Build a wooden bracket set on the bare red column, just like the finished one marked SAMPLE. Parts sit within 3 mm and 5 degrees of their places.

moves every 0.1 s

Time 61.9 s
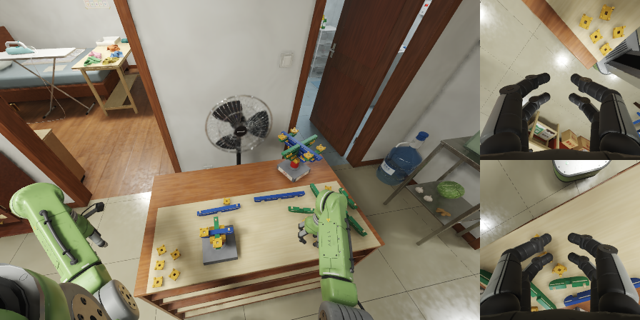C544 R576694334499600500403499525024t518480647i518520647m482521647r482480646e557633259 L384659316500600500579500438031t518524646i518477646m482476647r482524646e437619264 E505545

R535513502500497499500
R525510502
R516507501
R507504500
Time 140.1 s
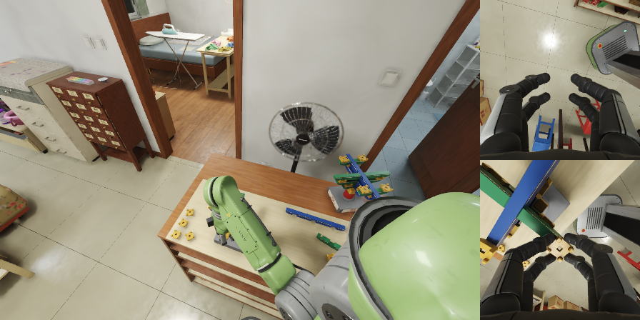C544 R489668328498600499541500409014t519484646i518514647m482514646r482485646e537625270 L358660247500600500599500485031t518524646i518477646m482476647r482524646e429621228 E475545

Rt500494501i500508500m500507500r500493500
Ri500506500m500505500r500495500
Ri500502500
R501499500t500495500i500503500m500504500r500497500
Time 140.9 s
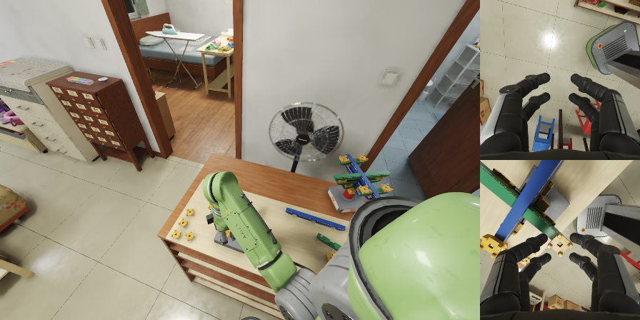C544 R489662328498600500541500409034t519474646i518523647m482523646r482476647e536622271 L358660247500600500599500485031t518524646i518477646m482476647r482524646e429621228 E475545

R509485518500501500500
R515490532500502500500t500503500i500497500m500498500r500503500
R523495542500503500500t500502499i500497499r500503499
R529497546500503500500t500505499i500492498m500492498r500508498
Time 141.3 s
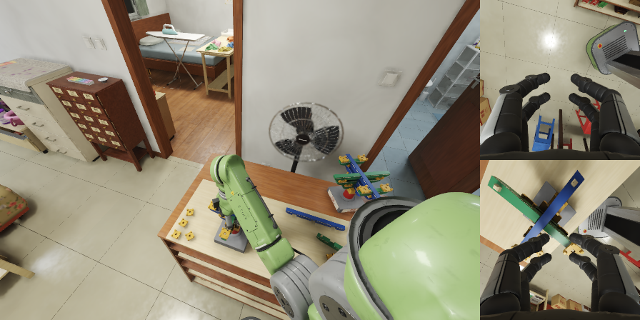C544 R495658341498600499539500408029t519477646i518522647m482522646r482478646e534618278 L358660247500600500599500485031t518524646i518477646m482476647r482524646e429621229 E475545

R536500544501503500500t500501500i500499500m500499500r500501500
R541501539501504500500t500503500i500496499m500496499r500504499
R547503531501504500500t500500501i500502501m500502501r500498501
R551505524501503500500i500502501
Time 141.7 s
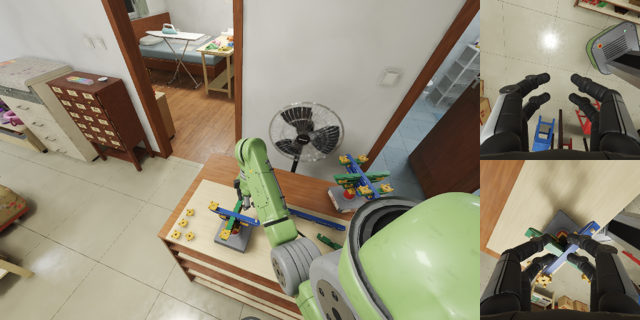C544 R512658357498600499533500406022t519480646i518518646m482519646r482482646e535617287 L358660247500600500599500485031t518524646i518477646m482476647r482524646e429620228 E475545

R554507517501503499500
R556507511501504499500
R556508504501504499500
R556509499501504499500
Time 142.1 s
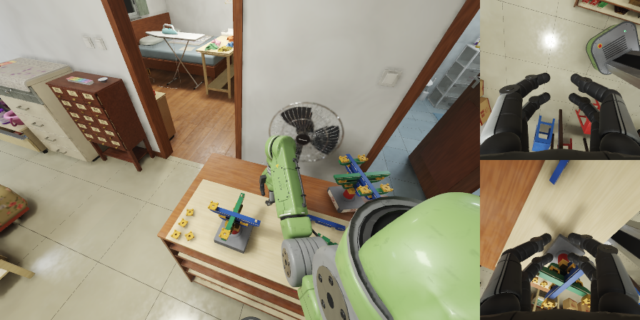C544 R536662363498600499529500404025t519479647i518520647m482520646r482480646e541617289 L358660247500600500599500485031t518524646i518477646m482476647r482524646e429620228 E475545

R557510495501504499500
R556510491500503499500
R555511488500503499500
R554511487500504499500
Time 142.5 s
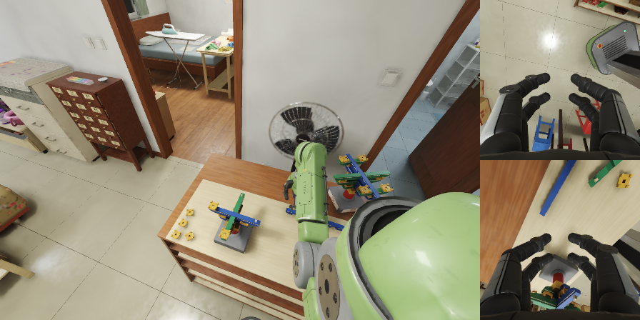C544 R560666360498600500524500403025t519479647i518521647m482520646r482480646e546619286 L358660247500600500599500485031t518524646i518477646m482476647r482524646e429620228 E475545

R554512486500504499500
R554512485500503499500
R554512484500503499500
R553513483500504499500
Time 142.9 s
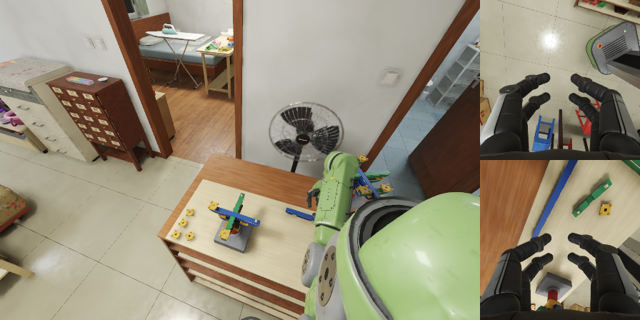C544 R580671354498600500519500402025t519479647i518521647m482520646r482480646e552621285 L358660247500600500599500485031t518524646i518477646m482476647r482524646e429621228 E475545

R553514483500504499500
R552514484500504499500
R553515484500504499500
R553516485500503499500
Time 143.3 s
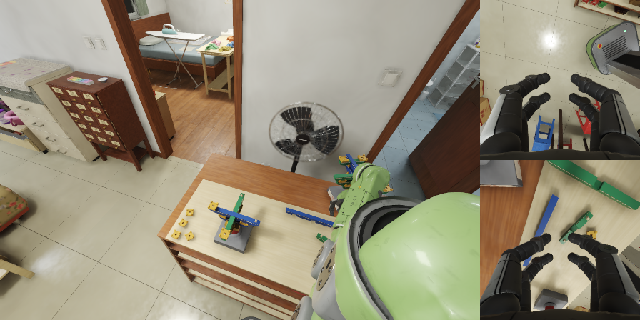C544 R605678347498600500512500401025t519479647i518521647m482520646r482480646e560622286 L358660247500600500599500485031t518524646i518477646m482476647r482524646e429620228 E475545

R552516486501503499500
R552517488501504499500
R553518489500504498500
R553519492500503498500
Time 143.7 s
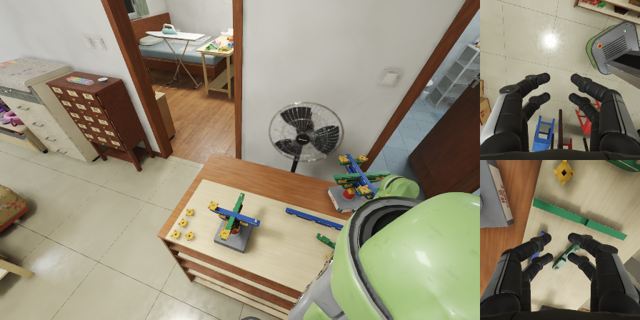C544 R628686341498600500507500400025t519479647i518521647m482520646r482480646e572622290 L358660247500600500599500485031t518524646i518477646m482476647r482524646e429620228 E475545

R552521495501503499500
R549521498501504499500
R543519501
R535517503500502498500
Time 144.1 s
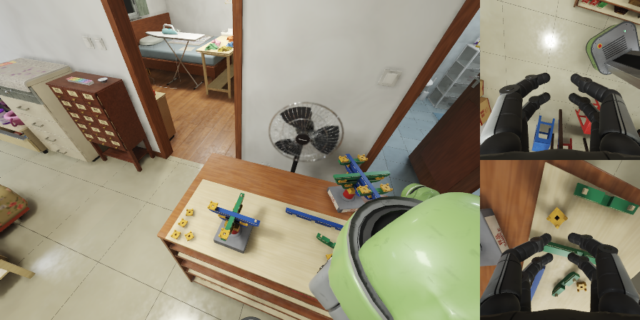C544 R649695340497600500503500400025t519479647i518521647m482520646r482480646e588618296 L358660247500600500599500485031t518524646i518477646m482476647r482524646e428620228 E475545

R524513504
R514509504
R506504502
hold
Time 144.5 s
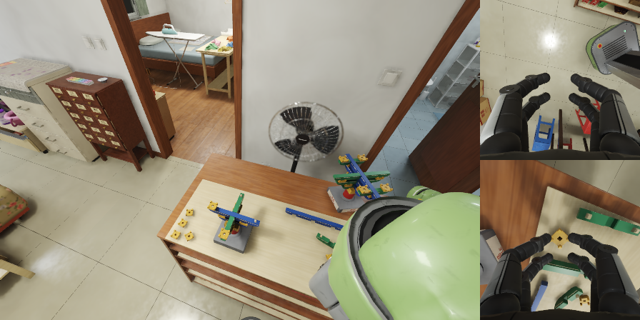C544 R656700341498600499501499400025t519479647i518521647m482520646r482480646e596614300 L358660247500600500599500485031t518524646i518477646m482476647r482524646e428621228 E475545

R499499500501500499500
hold
R499500500
R499506499
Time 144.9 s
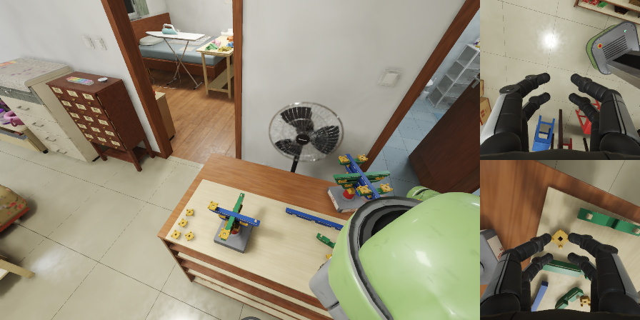C544 R656700341499600500501500400025t519479647i518521647m482520646r482480646e596614300 L358660247500600500599500485031t518524646i518477646m482476647r482524646e429621228 E475545

R499514499
R499518499
R499518499501500499500
R499515499
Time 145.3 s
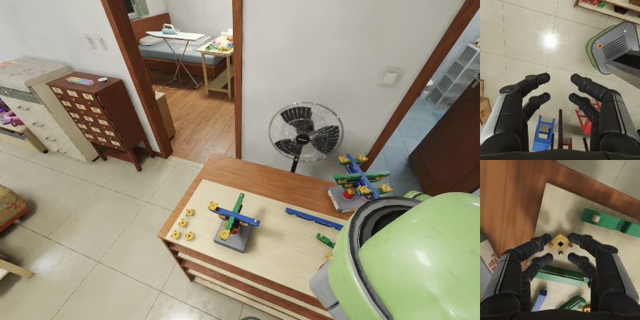C544 R656707341499600500501500400025t519479647i518521647m482520646r482480646e597614301 L358660247500600500599500485031t518524646i518477646m482476647r482524646e428621228 E475545

R499510498
R500504499
hold
hold
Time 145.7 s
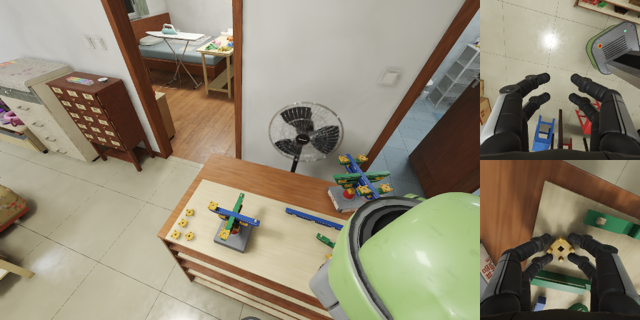C544 R656710341500600501501501400025t519479647i518521647m482520646r482480646e598614302 L358660247500600500599500485031t518524646i518477646m482476647r482524646e428621228 E475545

Rt500503500i500497500m500498500r500502500
Rt500505500i500495500m500496500r500504500
Rt500505500i500495500
Rt500505500i500495500m500496500r500504500
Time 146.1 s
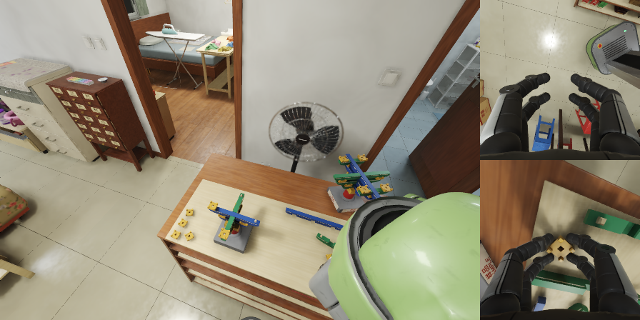C544 R656710341500600501501501400017t519484647i518517647m482518646r482483646e598614302 L358660247500600500599500485031t518524646i518477646m482476647r482524646e428621228 E475545

Rt500505500i500495500m500496500r500504500
Rt500505500i500495500m500496500r500504500
Rt500505500i500494500m500496500r500504500
Rt500502499i500497499m500498499r500502499
